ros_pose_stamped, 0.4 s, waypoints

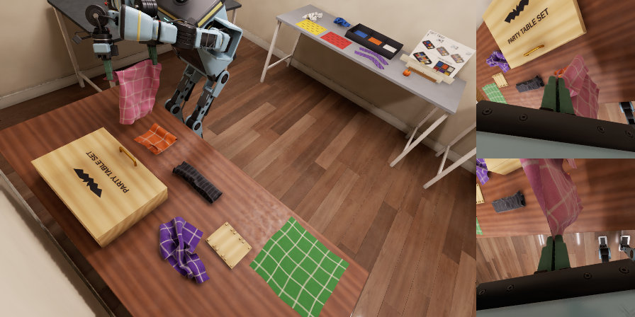R 460 210 336, 17 37 -91, 6 -93 -36, 2. L 669 212 342, 20 37 -91, -59 -70 -41, 2. Base. Camera 1087 1081 1005, -57 -30 -76, -64 75 19
right_pose: {position: {x: 0.4599, y: 0.2103, z: 0.3364}, orientation: {x: -0.978, y: -0.014, z: -0.092, w: 0.187}}
right_gripper: {position: 0.0018}
left_pose: {position: {x: 0.6691, y: 0.2123, z: 0.3423}, orientation: {x: -0.920, y: 0.328, z: -0.032, w: 0.211}}
left_gripper: {position: 0.0023}
base: {forward: 0.0000, left: 0.0000, turn_left: 0.000}

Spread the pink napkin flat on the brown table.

right_pose: {position: {x: 0.4589, y: 0.2106, z: 0.3351}, orientation: {x: -0.978, y: -0.014, z: -0.092, w: 0.187}}
right_gripper: {position: 0.0006}
left_pose: {position: {x: 0.6692, y: 0.2128, z: 0.3413}, orientation: {x: -0.899, y: 0.383, z: -0.018, w: 0.212}}
left_gripper: {position: 0.0000}
base: {forward: 0.0001, left: -0.0001, turn_left: 0.000}
